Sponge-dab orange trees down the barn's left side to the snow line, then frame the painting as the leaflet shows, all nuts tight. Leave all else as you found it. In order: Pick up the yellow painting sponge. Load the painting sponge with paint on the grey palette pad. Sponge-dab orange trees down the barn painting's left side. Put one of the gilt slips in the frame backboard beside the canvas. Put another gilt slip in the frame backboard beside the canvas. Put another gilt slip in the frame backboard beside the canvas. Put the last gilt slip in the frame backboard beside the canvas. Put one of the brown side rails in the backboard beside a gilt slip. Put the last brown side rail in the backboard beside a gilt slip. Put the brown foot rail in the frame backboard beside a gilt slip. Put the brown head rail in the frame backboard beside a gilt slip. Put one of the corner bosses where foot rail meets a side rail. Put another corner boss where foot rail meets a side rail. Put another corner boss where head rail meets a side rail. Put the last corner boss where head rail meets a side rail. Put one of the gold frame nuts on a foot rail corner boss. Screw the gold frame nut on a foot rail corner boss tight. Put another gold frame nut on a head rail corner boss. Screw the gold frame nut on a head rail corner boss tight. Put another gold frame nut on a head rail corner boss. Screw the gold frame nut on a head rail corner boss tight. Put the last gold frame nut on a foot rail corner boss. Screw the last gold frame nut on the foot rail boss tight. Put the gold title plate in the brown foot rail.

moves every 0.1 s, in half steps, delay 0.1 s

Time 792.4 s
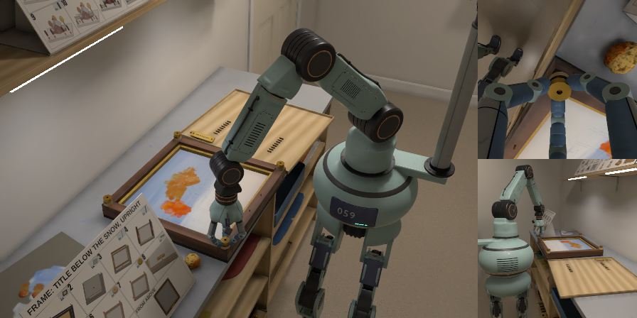C536 R492760510499600499415500552019t500484645i519509646m487509645e540628531

R500498500499550498500t500514493i475489487m517487489
R499498498499550498500t500512494i475491487m514491491
R499500498500552500500t500513493i473492486m515491490
R498500501500552500500t500516492i469492484m517487488
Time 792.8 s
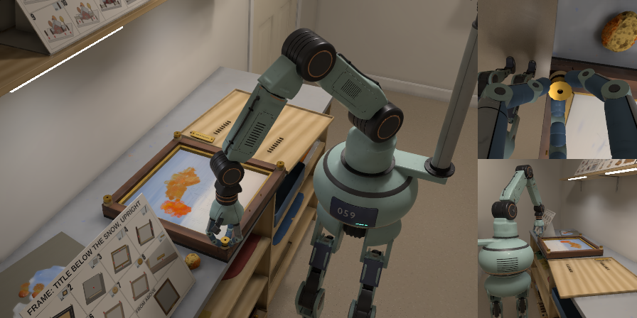C536 R492760509500600499436501577019t500484644i522505646m489508644e540628531

R498500501500544500500t500518490i466493481m519484486
R500500500500498500500t500519489i463495479m518482485
R498500501i462496479m516480485
Ri462496479
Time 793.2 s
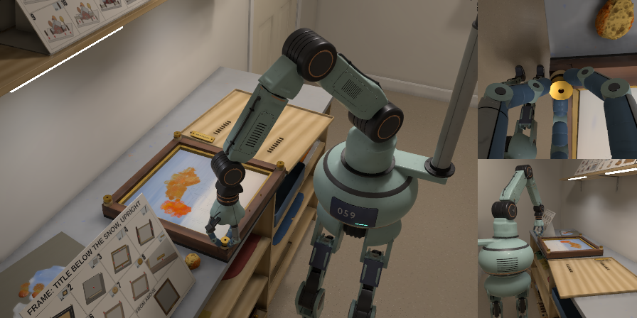C536 R493760509500600499447501585018t500484644i523504646m490509644e540628531

hold
Ri461497479m517481485
Rt501517491i464494479m518485486
Rt500508496i484495493m508492495
Rt500499500i501500500m500501500
Rt500497500i502502500m498501500
Rt500496500i503503500m496502500
hold
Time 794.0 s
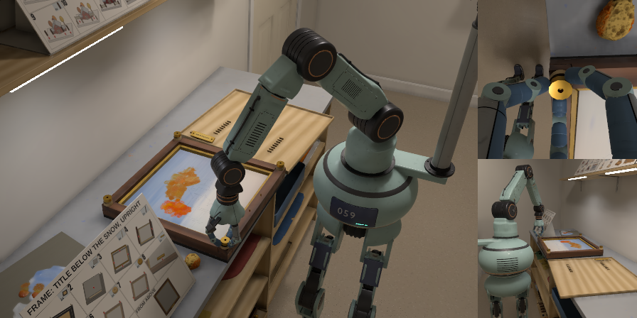C536 R493760509500600499448501585024t500481645i525504646m488510644e540628531

Ri501501500
Ri499500500
Rt500498500i498503500m496501501
Rt500497501i497505500m494502501
Rt500496502i497505501m494502502
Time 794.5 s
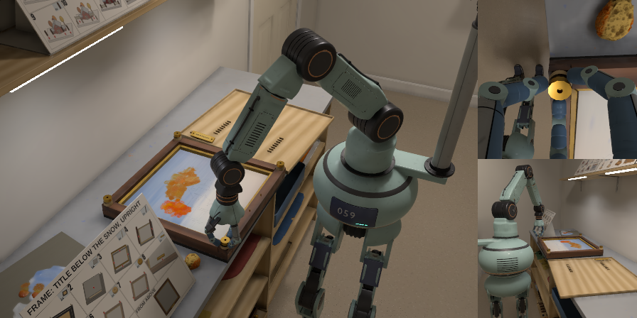C536 R492760509500600499448501585028t500479645i526506646m485511644e540628531

R500486500i498504501m495501502
R500468500t500498501i499502500
R500456500
R500456500
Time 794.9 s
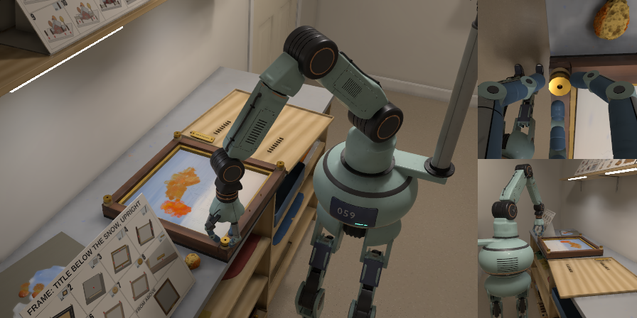C536 R492757509500600499448501585034t500475646i523512647m478513646e542626532

R500470500i500501500
R500488500
Rt500499500
hold
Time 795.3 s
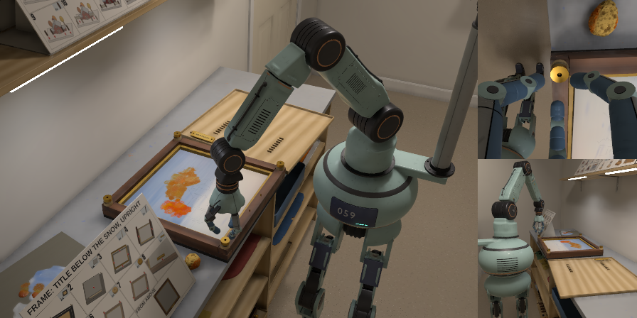C536 R492750509500600499448501585035t500475647i522513646m478513647e545623534

hold
hold
R499500498
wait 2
R494500526501498502500t500502500i498499500m502499500
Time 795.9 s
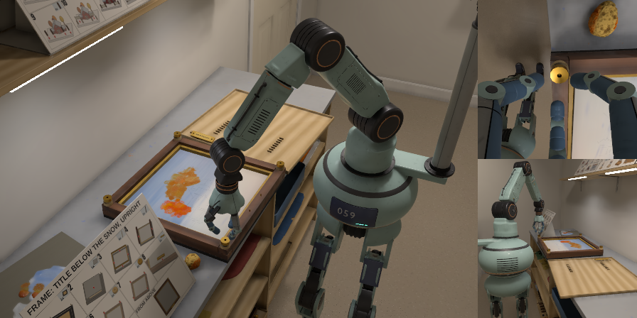C536 R492750509500600499448501585035t500474647i522513646m478513647e545623533

R486500558501494502500t500510500i492496500m507496500
R480502593502492504500t500506498i492496497m508495497
R474502619505490504500t500503500i497498500m504498500
R471502630506490506500t500504501i497498501m503498501
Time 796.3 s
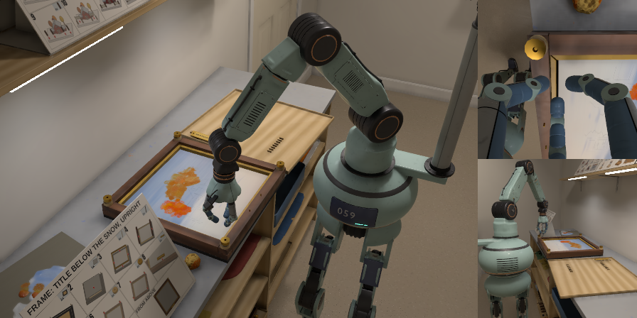C536 R489751525498600500444499583021t500481646i516509645m485509645e544621539

R471502630506490506500t500503501i499499501m502499501
R470502633506488506500t500504500i496498500m503498500
R469502635506488506500t500509496i490494495m511494494
R470502633506488506500t500502500i498499500m501499500
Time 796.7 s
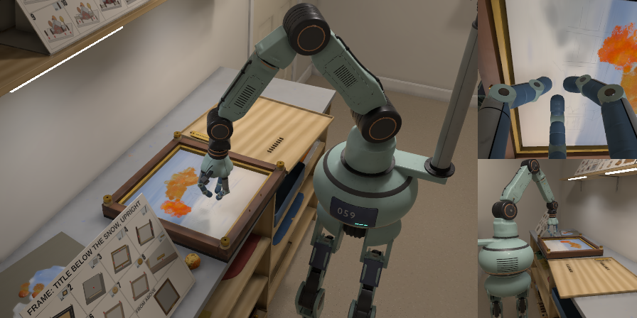C536 R482751554494600502437494577014t500485647i513508646m487507646e540620551

R470502633507488505500t500505498i494496497m507496497
R470502637507488505500t500497502i503502503m496502503
R469502635507490505500t500497501i503502502m496502502
R471504634507490505500
